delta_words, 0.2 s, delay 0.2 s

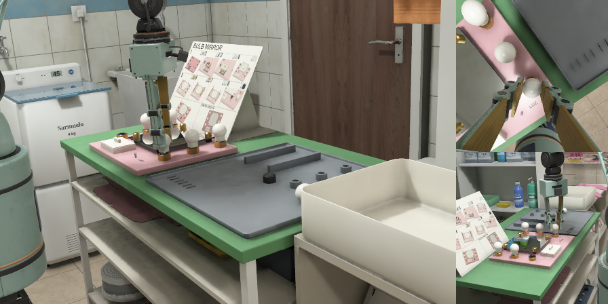R -192 349 1409, 0 100 0, -21 0 -98, 37. Base. Camera 430, -2 27 96, 100 7 0

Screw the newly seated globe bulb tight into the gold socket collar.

R near 1 cw 22 close 9 B500500500
